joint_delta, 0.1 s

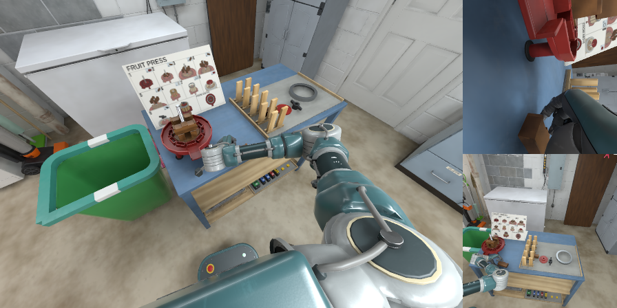R joints 61 38 -93 111 13 -103 58, 505 -166 20, 3 -65 -76, 100 5 0, 34, tips 14 13 124, 15 80 126, 7 44 74, -10 41 66, -21 39 60. Torso joints 712. Base. Head -18 55. Camera 122 -26 593, 54 -18 -82, -32 -95 0

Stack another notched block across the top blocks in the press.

R500500499499499502501499t500502500i500498500m500500500r500500500l499500499 B500500500 E500500
